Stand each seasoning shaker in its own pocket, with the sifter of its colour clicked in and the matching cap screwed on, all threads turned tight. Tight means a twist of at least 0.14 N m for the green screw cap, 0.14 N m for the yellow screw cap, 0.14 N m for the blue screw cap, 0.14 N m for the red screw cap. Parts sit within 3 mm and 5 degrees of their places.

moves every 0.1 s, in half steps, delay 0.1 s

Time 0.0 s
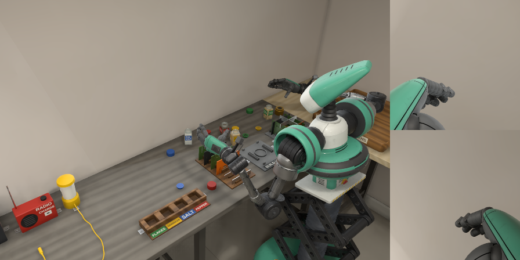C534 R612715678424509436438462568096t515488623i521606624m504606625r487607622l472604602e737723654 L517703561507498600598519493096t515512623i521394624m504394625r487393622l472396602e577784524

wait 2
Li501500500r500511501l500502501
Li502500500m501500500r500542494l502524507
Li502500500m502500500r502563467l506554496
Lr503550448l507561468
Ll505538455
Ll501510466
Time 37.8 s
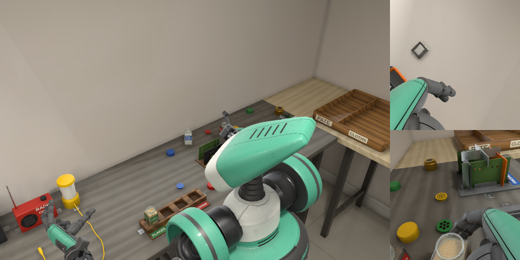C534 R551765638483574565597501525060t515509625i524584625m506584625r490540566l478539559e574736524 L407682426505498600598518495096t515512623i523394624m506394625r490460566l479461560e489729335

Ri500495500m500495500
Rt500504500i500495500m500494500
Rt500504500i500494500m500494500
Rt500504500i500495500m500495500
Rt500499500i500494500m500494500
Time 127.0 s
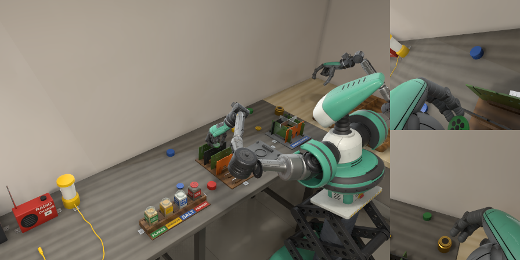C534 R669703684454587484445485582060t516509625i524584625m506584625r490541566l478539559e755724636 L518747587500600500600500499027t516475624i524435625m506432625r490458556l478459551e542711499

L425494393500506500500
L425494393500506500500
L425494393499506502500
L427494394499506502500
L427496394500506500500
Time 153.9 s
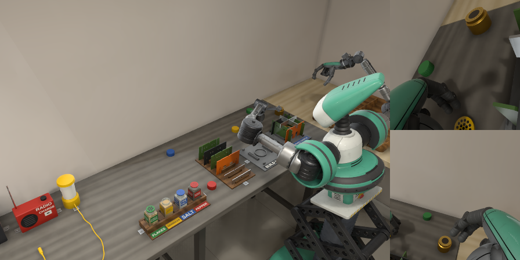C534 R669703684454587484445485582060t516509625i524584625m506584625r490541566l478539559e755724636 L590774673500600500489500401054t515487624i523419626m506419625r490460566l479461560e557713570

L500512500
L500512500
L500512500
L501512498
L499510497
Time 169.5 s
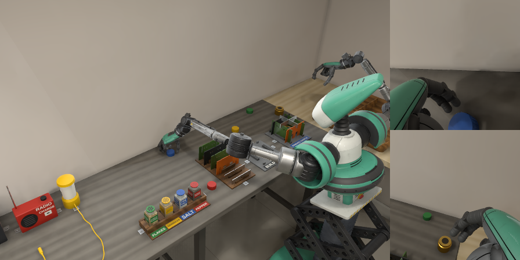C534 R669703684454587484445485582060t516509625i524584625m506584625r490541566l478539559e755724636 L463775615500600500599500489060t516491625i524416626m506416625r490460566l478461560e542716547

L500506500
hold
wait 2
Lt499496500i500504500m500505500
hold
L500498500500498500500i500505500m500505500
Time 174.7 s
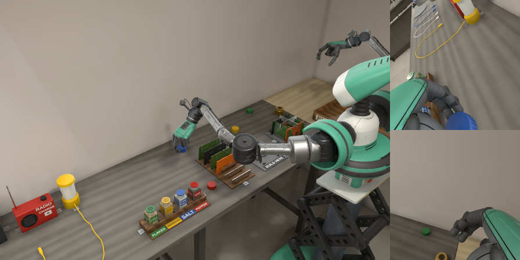C534 R669674684454587484444485582060t516509625i524584625m506584625r490541566l478539559e759687631 L480737574500600501575499566036t515481624i524430625m506430625r490458556l478458551e544700520

hold
hold
hold
R501496498 B500501500
B499509500
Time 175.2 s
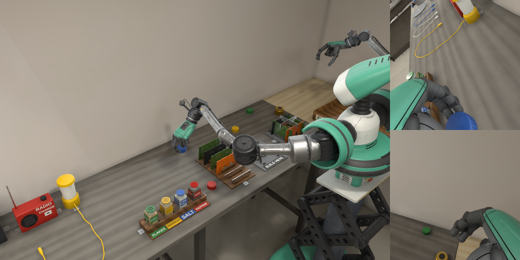C534 R669674684454587484444485582060t516509625i524584625m506584625r490541566l478539559e758687631 L479738575500600500575500566036t515481624i524430625m506430625r490458556l478458551e544701520

B498522500
B497535501
B496542501
B496542501
B497535500
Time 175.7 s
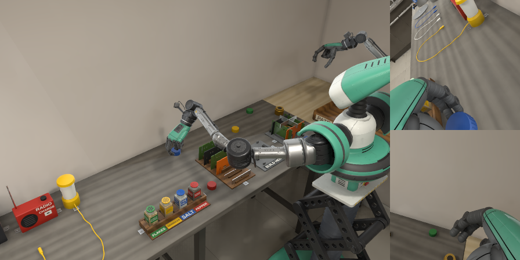C534 R657674674454587484444485582060t516509625i524584625m506584625r490541566l478539559e746687619 L468738564500600500575500567036t515481624i524430625m506430625r490458556l478458551e532701508

B498522500
hold
hold
hold
hold
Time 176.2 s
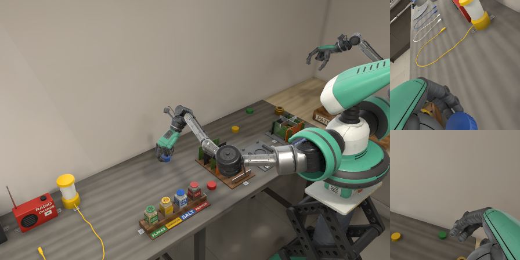C534 R652674669454587484444485582060t516509625i524584625m506584625r490541566l478539559e742687616 L463738559500600500575500567036t515481624i524430625m506430625r490458556l478458551e528701504

hold
hold
hold
hold
hold
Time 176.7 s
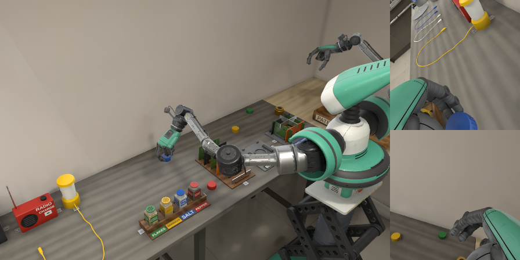C534 R652674669454587484444485582060t516509625i524584625m506584625r490541566l478539559e742687616 L463738559500600501575500567036t515481624i524430625m506430625r490458556l478458551e528701504

hold
L503500488508494502500
L510504473515486507500
L518506448525474509500
L527508430534464509500
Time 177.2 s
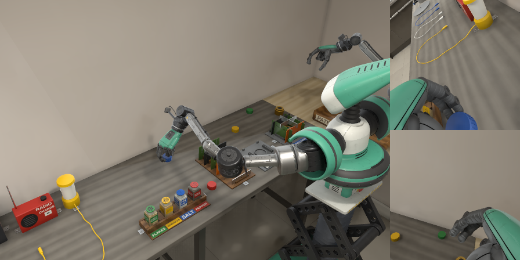C534 R652674669454587484444485582060t516509625i524584625m506584625r490541566l478539559e742687616 L464739556497600507570497571036t515481624i524430625m506430625r490458556l478458551e528703495

L536508407532452506500
L543510395524442499500
L545514394510438487500
L540516400495440481500
L531514427487456483500e503484483
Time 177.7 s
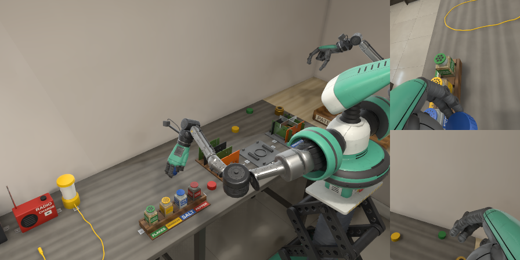C534 R652674669454587484444485582060t516509625i524584625m506584625r490541566l478539559e742687616 L473741535489596524536481591036t515481624i524430625m506430625r490458556l478458551e532701475

L519512458485472486500e497476501
L512510472484480488500e494468510
L510508476484482488500e492458514
L509510475485482491500e493462515
L507512476485482491500e491464518
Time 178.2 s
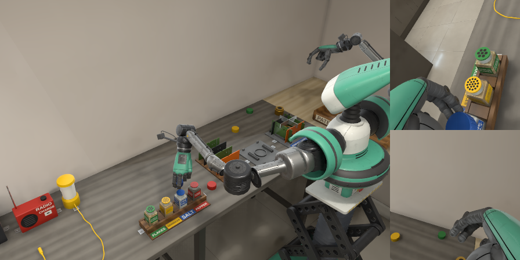C534 R652674669454587484444485582060t516509625i524584625m506584625r490541566l478539559e742688616 L478745521496600508507492599036t515481624i524430625m506430625r490458556l478458551e531693475

L507510481486486492500e494466517
L503506488e495484511
L500498496497498498500e500496504
hold
hold
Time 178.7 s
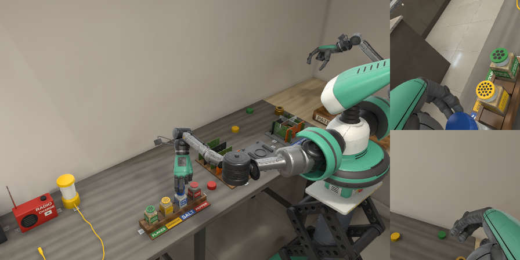C534 R652674669454587484444485582060t516509625i524584625m506584625r490541566l478539559e742688616 L479747517500600501498499600036t515481624i524430625m506430625r490458556l478458551e531689477

hold
L502500501
L503502499
L504504498
L505504496
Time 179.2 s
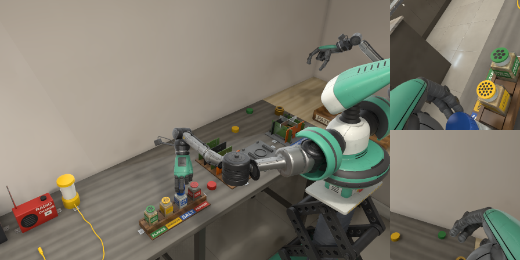C534 R652674669454587484444485582060t516509625i524584625m506584625r490541566l478539559e742687616 L480747517500600500498500600036t515481624i524430625m506430625r490458556l478458551e531689477

L505506496
L503508499
L500510500
L500510500
L500512500
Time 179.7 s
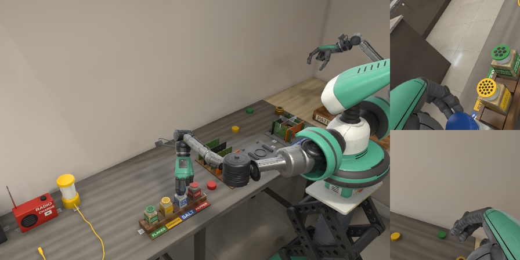C534 R652674669454587484444485582060t516509625i524584625m506584625r490541566l478539559e742687616 L480749517500600500498500600036t515481624i524430625m506430625r490458556l478458551e531689476

L500512500
L500512500
L500510500
L500510500
L500512500
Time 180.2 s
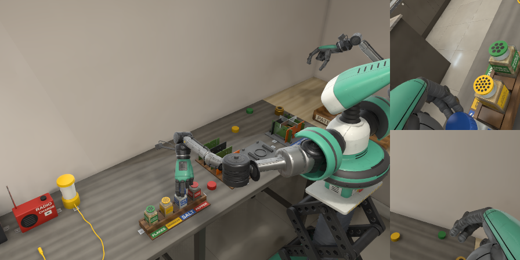C534 R652674669454587484444485582060t516509625i524584625m506584625r490541566l478539559e742687616 L480752517500600500498500600036t515481624i524430625m506430625r490458556l478458551e531690477

L501512498
L501512498
L501514498
L500500500
hold
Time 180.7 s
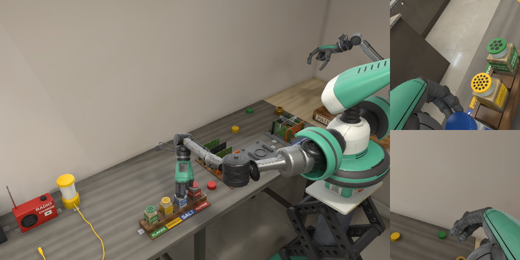C534 R652674669454587484444485582060t516509625i524584625m506584625r490541566l478539559e742687616 L480754517500600500498500600036t515481624i524430625m506430625r490458556l478458551e531691477

hold
hold
hold
hold
L500502500500546500500
L498502499499592502500t502463487i497519494m499518492r500499500
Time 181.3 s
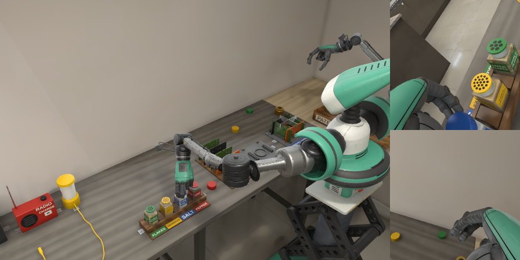C534 R652674669454587484444485582060t516509625i524584625m506584625r490541566l478539559e742687616 L480754517500600500498500600036t515481625i524430625m506430625r490458556l478458551e531691477

L498502499499616502500t503461486i497520494m499519492
L498502499500618500500t503460486m499519492
L498502499500620500500
L498502499500620500500
L499502497500620500500e573522416
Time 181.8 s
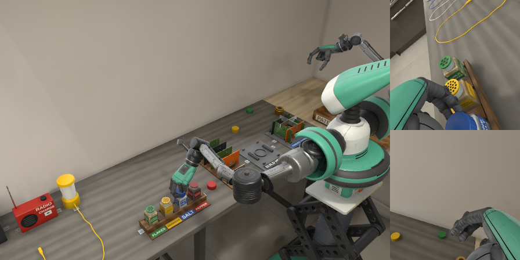C534 R652674669454587484444485582060t516509625i524584625m506584625r490541566l478539559e742687616 L480754517501600500579499562035t515481625i524430625m505431625r490457556l478458551e540694458

L499502497499618502500
L501504498501616503500e563520443
L501504498500612500500
Re501500498 L501504498501604498500e525484478
L501504498502594501500
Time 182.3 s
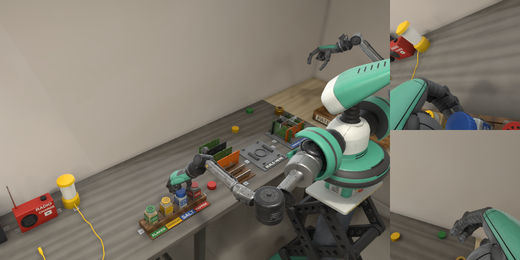C534 R652674669454587484444485582060t516509625i524584625m506584625r490541566l478539559e742687616 L480754518501600499590499456035t515480624i524430625m505430625r490457556l478458551e555696441

L502504497502590501500
L502502497500590500500
L501502498500592500500
L503502499501598498500
L503502499501608498500
